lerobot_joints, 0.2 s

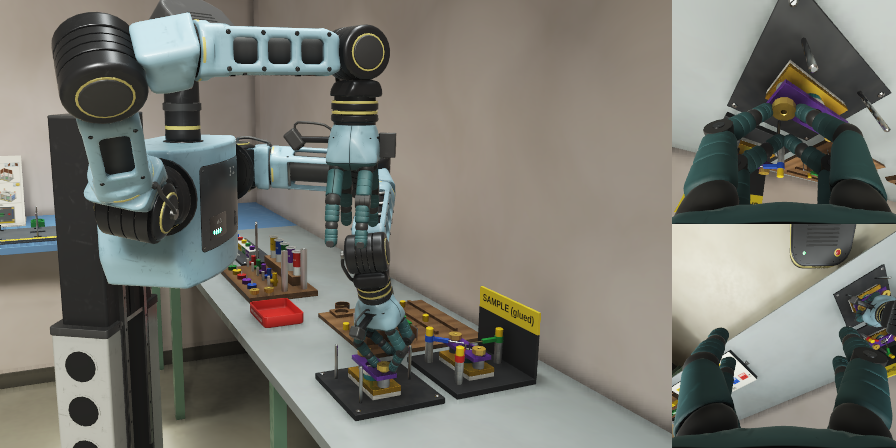R joints -10 132 32 109 -45 91 125, 389 -272 381, 0 0 -100, 0 100 0, 112, tips 19 -66 131, 19 66 131, -19 66 131, -19 -66 131. L joints 91 9 -109 97 -101 89 -112, 414 28 80, 15 30 -94, -92 38 -2, 19, tips 18 18 131, 19 -18 131, -19 -6 127, -19 6 127. Torso joints 663. Base. Camera 509 -1156 566, -16 97 -20, 99 16 1
{"right_j1.pos": -9.7, "right_j2.pos": 132.2, "right_j3.pos": 31.6, "right_j4.pos": 109.1, "right_j5.pos": -45.2, "right_j6.pos": 90.6, "right_j7.pos": 125.1, "right_grip.pos": 100, "right_thumb_x.pos": 18.6, "right_thumb_y.pos": -65.9, "right_thumb_z.pos": 131.2, "right_index_x.pos": 18.6, "right_index_y.pos": 65.7, "right_index_z.pos": 131.2, "right_middle_x.pos": -18.6, "right_middle_y.pos": 65.7, "right_middle_z.pos": 131.2, "right_ring_x.pos": -18.6, "right_ring_y.pos": -65.7, "right_ring_z.pos": 131.2, "left_j1.pos": 90.7, "left_j2.pos": 8.6, "left_j3.pos": -108.6, "left_j4.pos": 97.2, "left_j5.pos": -100.7, "left_j6.pos": 89.1, "left_j7.pos": -111.7, "left_grip.pos": 17, "left_thumb_x.pos": 18.3, "left_thumb_y.pos": 17.6, "left_thumb_z.pos": 130.7, "left_index_x.pos": 18.6, "left_index_y.pos": -17.9, "left_index_z.pos": 131.1, "left_middle_x.pos": -18.6, "left_middle_y.pos": -5.6, "left_middle_z.pos": 126.8, "left_ring_x.pos": -18.6, "left_ring_y.pos": 6.3, "left_ring_z.pos": 126.7, "t1.pos": 663.0, "forward.pos": 0.0, "left.pos": 0.0, "turn_left.pos": 0.0}

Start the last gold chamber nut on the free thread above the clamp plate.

{"right_j1.pos": -9.7, "right_j2.pos": 132.2, "right_j3.pos": 31.6, "right_j4.pos": 109.0, "right_j5.pos": -45.2, "right_j6.pos": 90.5, "right_j7.pos": 125.0, "right_grip.pos": 100, "right_thumb_x.pos": 18.6, "right_thumb_y.pos": -65.8, "right_thumb_z.pos": 131.2, "right_index_x.pos": 18.6, "right_index_y.pos": 65.7, "right_index_z.pos": 131.2, "right_middle_x.pos": -18.6, "right_middle_y.pos": 65.7, "right_middle_z.pos": 131.2, "right_ring_x.pos": -18.6, "right_ring_y.pos": -65.7, "right_ring_z.pos": 131.2, "left_j1.pos": 94.1, "left_j2.pos": 12.4, "left_j3.pos": -112.2, "left_j4.pos": 106.4, "left_j5.pos": -109.2, "left_j6.pos": 80.2, "left_j7.pos": -138.4, "left_grip.pos": 4, "left_thumb_x.pos": 18.3, "left_thumb_y.pos": 5.5, "left_thumb_z.pos": 126.7, "left_index_x.pos": 17.6, "left_index_y.pos": 3.0, "left_index_z.pos": 122.1, "left_middle_x.pos": -18.6, "left_middle_y.pos": 2.0, "left_middle_z.pos": 123.1, "left_ring_x.pos": -18.6, "left_ring_y.pos": -1.3, "left_ring_z.pos": 123.0, "t1.pos": 662.9, "forward.pos": -0.3, "left.pos": 0.1, "turn_left.pos": 0.0}
